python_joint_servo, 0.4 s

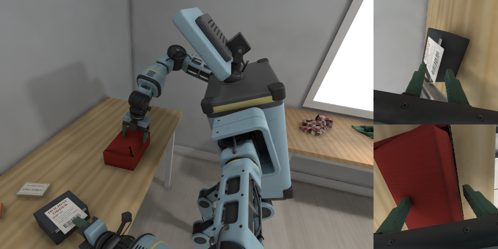R joints 132 7 -119 94 -81 62 -7, 494 -1 112, 14 -1 -99, -99 1 -14, 93. L joints 83 92 -99 111 -98 -20 83, 480 442 88, 89 -35 -31, -28 12 -95, 34. Torso joints 428. Base. Camera 159 728 716, 10 -84 -54, -98 -19 11
right.servo_j([2.307, 0.115, -2.084, 1.635, -1.419, 1.087, -0.123])
right.gripper.move(0.093)
left.servo_j([1.444, 1.609, -1.734, 1.939, -1.715, -0.357, 1.455])
left.gripper.move(0.034)
torso.move(0.428)
base.move(0.000, 0.000, 0.000)

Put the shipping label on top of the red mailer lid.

right.servo_j([2.255, 0.124, -2.046, 1.562, -1.299, 1.155, -0.239])
right.gripper.move(0.104)
left.servo_j([1.449, 1.541, -1.715, 1.895, -1.635, -0.335, 1.390])
